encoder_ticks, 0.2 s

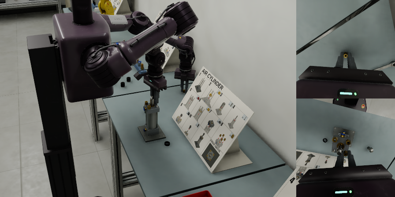R joints 120 3 -121 116 -51 15 4, 342 15 166, 0 0 -100, -29 96 0, 12. L joints 83 21 -124 41 -58 22 -7, 621 295 18, 0 -1 -100, 82 -58 0, 12. Torso joints 826. Base. Camera -108 -1211 966, 28 81 -52, 95 -32 0
3412,2078,667,3373,1466,2215,2090,12,2988,2291,636,2513,1382,2298,1964,12,826,0,0,2048

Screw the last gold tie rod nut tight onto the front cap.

3404,2081,674,3371,1455,2213,2137,0,2989,2292,636,2514,1383,2297,1964,0,826,0,0,2048
